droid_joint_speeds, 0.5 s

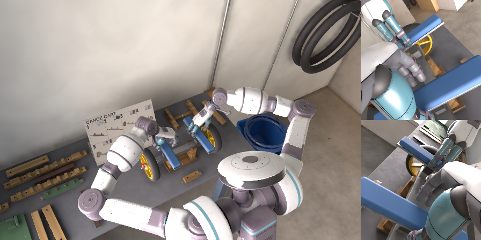R joints 112 60 -90 111 115 -61 -45, 615 -166 236, 0 1 -100, 1 100 1, 61, tips 21 17 153, 34 98 155, 10 99 155. L joints 97 46 -71 112 99 -69 -29, 616 53 234, 1 2 -100, 0 100 2, 61, tips 21 -17 153, 34 -98 154, 9 -98 154. Torso joints 480. Base. Camera -267 619 1758, 51 -37 -77, -51 -86 8

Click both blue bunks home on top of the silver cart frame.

[0.18, 0.05, 0.09, 0.10, 0.12, -0.16, 0.15, 0.49, 0.000, 0.000, 0.000, 0.000, 0.000, 0.000, 0.000, 0.000, 0.000, 0.16, 0.01, 0.10, 0.10, 0.14, -0.13, 0.16, 0.49, 0.000, 0.000, 0.000, 0.000, 0.000, 0.000, 0.000, 0.000, 0.000, 0.002, 0.000, 0.000, 0.000]
